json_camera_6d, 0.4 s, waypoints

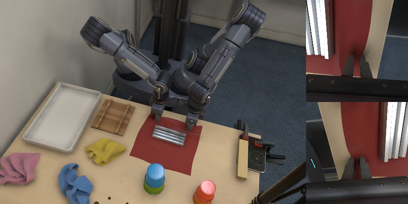R 25 66 1222, -6 65 76, -31 71 -63, 13. L 166 105 1200, -6 65 76, 30 -71 63, 13. Base. Camera 988, 6 -64 -76
{"right": {"position": [0.025, 0.066, 1.222], "rotation": [0.948, 0.274, -0.160, -0.312, 0.713, -0.628], "gripper": 0.013}, "left": {"position": [0.166, 0.105, 1.200], "rotation": [-0.951, -0.268, 0.156, 0.305, -0.714, 0.630], "gripper": 0.013}, "base": [0.000, 0.000, 0.000]}

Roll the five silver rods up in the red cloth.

{"right": {"position": [0.022, 0.071, 1.221], "rotation": [0.948, 0.274, -0.161, -0.313, 0.713, -0.628], "gripper": 0.007}, "left": {"position": [0.165, 0.109, 1.199], "rotation": [-0.951, -0.266, 0.158, 0.304, -0.714, 0.630], "gripper": 0.007}, "base": [0.000, 0.000, 0.000]}
